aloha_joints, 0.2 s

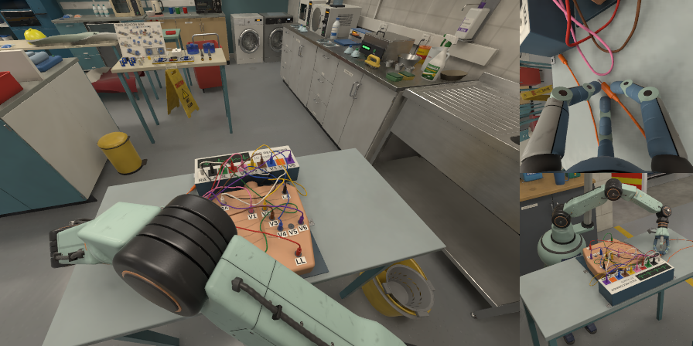R joints -57 49 70 -56 75 -56, 444 411 17, 53 -46 -71, -54 46 -70, 18, tips 0 -18 147, 15 7 146, -15 7 146. Torso joints 186. Base. Head -13 46. Camera 56 192 587, 68 -16 -72, -22 -97 0
[-0.997, 0.859, 1.224, -0.974, 1.303, -0.981, 0.13, 0.000, -0.018, 0.147, 0.015, 0.007, 0.146, -0.015, 0.007, 0.146, 0.186, 0.000, 0.000, 0.000, -0.225, 0.799]

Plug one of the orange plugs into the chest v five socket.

[-0.996, 0.861, 1.224, -0.973, 1.302, -0.981, 0.07, 0.000, -0.018, 0.146, 0.007, 0.004, 0.145, -0.007, 0.005, 0.145, 0.186, 0.000, 0.000, 0.000, -0.223, 0.799]
